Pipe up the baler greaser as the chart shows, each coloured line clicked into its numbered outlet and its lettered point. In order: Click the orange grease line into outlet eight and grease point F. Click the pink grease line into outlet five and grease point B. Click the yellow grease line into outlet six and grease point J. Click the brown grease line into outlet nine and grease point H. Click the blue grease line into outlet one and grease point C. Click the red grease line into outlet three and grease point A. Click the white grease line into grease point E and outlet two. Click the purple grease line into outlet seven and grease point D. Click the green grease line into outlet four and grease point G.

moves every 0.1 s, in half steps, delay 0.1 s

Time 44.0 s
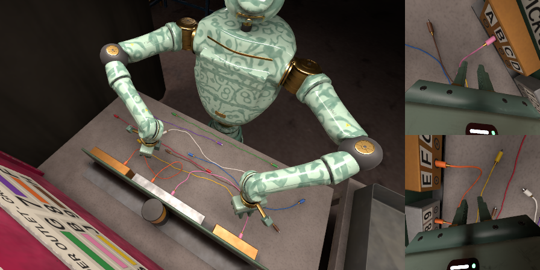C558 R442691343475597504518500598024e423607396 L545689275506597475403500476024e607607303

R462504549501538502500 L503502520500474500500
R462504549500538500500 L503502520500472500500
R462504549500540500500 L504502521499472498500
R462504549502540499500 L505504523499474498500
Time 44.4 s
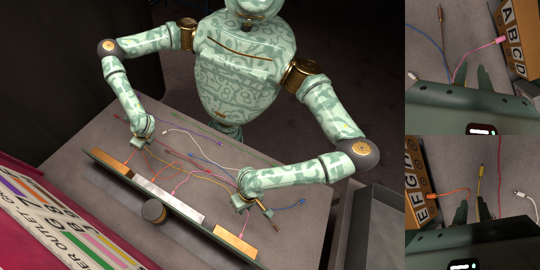C558 R434692353477597511545500589024e417608405 L546690280511597477409500457024e606608303

R464504548502538499500 L506504525500476500500
R464504545500534500500 L506504525500480500500
R471504537500522500500 L504504521500488500500
R481502526501510502500 L500504516500494500500
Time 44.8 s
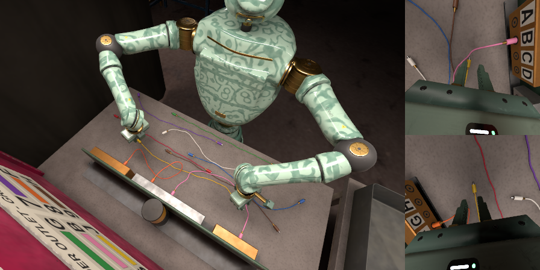C558 R426693363482597517568500573024e413609414 L547691284515597479418500442024e605609303

R491500515 L501502509
hold
R500500500500500500500
R500500500
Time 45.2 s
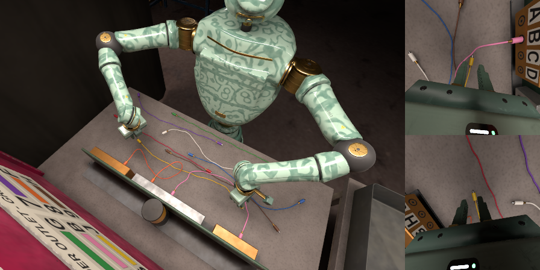C558 R424694367482597519572500570024e412609417 L547692287516597479420500440024e605609303

hold
hold
R500502500 L493506511
R500508500 L483516522
R503518501 L481540526500498500500
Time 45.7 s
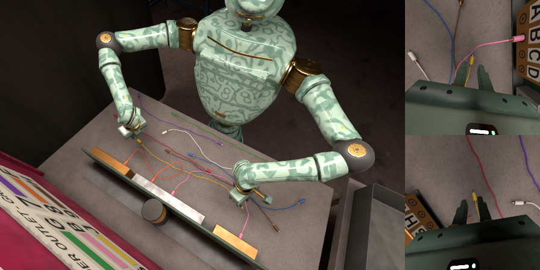C558 R424695367482597519572500570024e412610417 L545693289516597480420500440024e603610302

R503526501 L483562522
R503534501 L489564513
R503538501500502500500 L496550505
R503536501 L501534502
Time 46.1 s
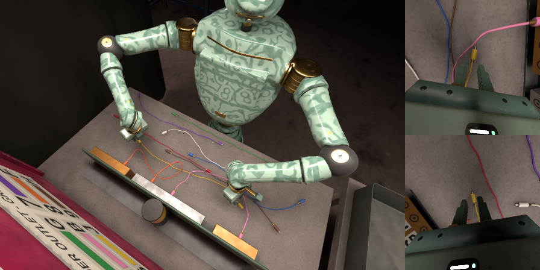C558 R424701367482597519572500570024e413612416 L543704292516597480421500439024e598616302

R503530501 L503522501
R503524501 L507510496
R501518502 L510502489
R500516500 L511500484
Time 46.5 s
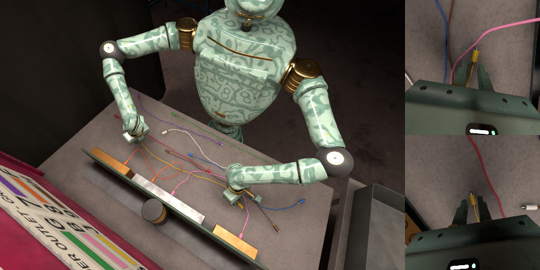C558 R424707367482597519572500569024e413616414 L544709291516597480421500439024e598619302

R500514500 L513500483
R500510500 L514498484
R501506502 L513498487
L507498493
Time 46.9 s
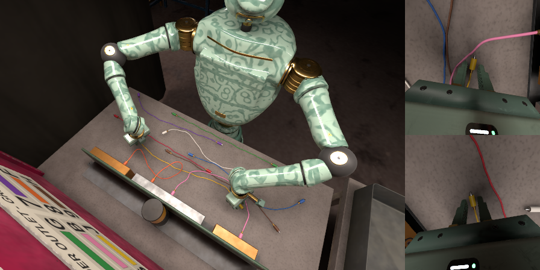C558 R424710367482597519572500569024e414618414 L546709287516597480421500439024e600619302

hold
R500500500
R500500500500500500476 L500500500500500500476
hold
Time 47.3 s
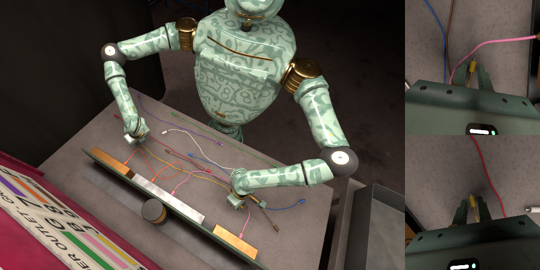C558 R424710367482597519572500569023e414618414 L547709287516597480421500439024e601619303

hold
hold
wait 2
R502486499 L500488500
R501472494500498500500 L500476500
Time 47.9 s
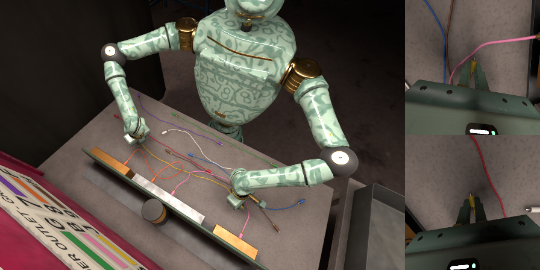C558 R424710367482597519572500569012e414618414 L547709287516597480421500439011e601619303

R501460490500490500500 L501460502500502500500
R500454488500480500500 L499450503500508500500
R501456490500470500500 L493438504500518500500
R502462492500464500500 L486434508500528500500
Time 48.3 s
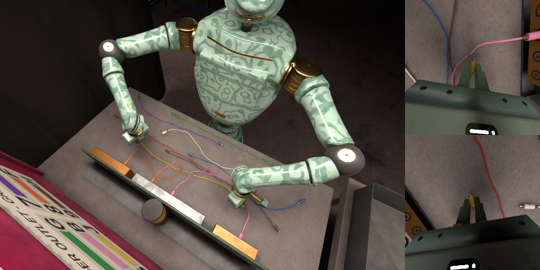C558 R424703365481597517567500574012e413614414 L547701287515597479419500441011e603614302

R502466492500462500500 L476440515501532502500
R499466491500462500500 L466450521503532501500
R499464491500462500500 L459466525502528499500
R500464493500464500500 L459482525500522500500
